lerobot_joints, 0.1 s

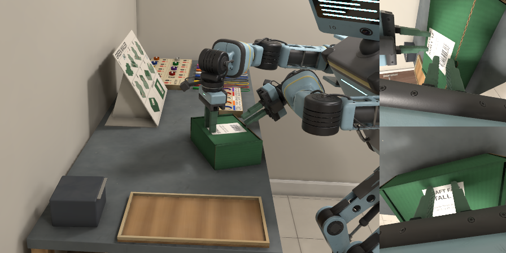R joints 131 -2 -89 43 -86 96 -141, 646 -12 93, 1 0 -100, 12 -99 0, 32. L joints 124 5 -92 114 33 -110 15, 522 -28 104, 86 10 -50, -50 -5 -87, 14. Torso joints 306. Base. Camera 980 1315 665, -18 -90 -39, -98 19 2
{"right_j1.pos": 131.2, "right_j2.pos": -2.4, "right_j3.pos": -88.8, "right_j4.pos": 42.8, "right_j5.pos": -86.0, "right_j6.pos": 95.9, "right_j7.pos": -141.2, "right_grip.pos": 29, "left_j1.pos": 124.0, "left_j2.pos": 5.1, "left_j3.pos": -92.5, "left_j4.pos": 113.9, "left_j5.pos": 32.8, "left_j6.pos": -110.4, "left_j7.pos": 15.2, "left_grip.pos": 13, "t1.pos": 306.1, "forward.pos": 0.0, "left.pos": 0.0, "turn_left.pos": 0.0}

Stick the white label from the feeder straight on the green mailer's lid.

{"right_j1.pos": 130.4, "right_j2.pos": -2.7, "right_j3.pos": -89.1, "right_j4.pos": 42.3, "right_j5.pos": -86.2, "right_j6.pos": 95.5, "right_j7.pos": -141.4, "right_grip.pos": 29, "left_j1.pos": 127.1, "left_j2.pos": 2.4, "left_j3.pos": -97.5, "left_j4.pos": 116.7, "left_j5.pos": 37.0, "left_j6.pos": -111.5, "left_j7.pos": 23.5, "left_grip.pos": 13, "t1.pos": 310.4, "forward.pos": 0.0, "left.pos": 0.0, "turn_left.pos": 0.0}
